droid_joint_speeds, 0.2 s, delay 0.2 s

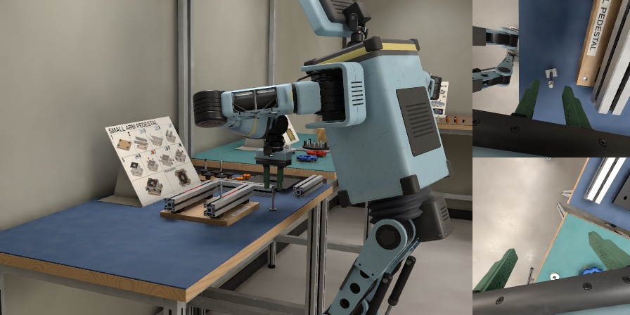R joints 129 96 -106 132 -88 95 -101, 302 -426 213, 0 0 -100, 68 74 0, 110. L joints 102 37 -107 135 71 -79 16, 294 128 85, -1 0 -100, 99 10 -1, 36. Torso joints 466. Base. Camera -766 1760 525, 59 -79 -17, -80 -60 1

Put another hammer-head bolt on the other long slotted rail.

[0.00, 0.00, 0.00, 0.00, 0.00, 0.00, 0.00, 0.00, -0.18, -0.03, -0.12, -0.15, -0.24, 0.11, -0.03, 0.67, 0.000, 0.000, 0.000, 0.00]
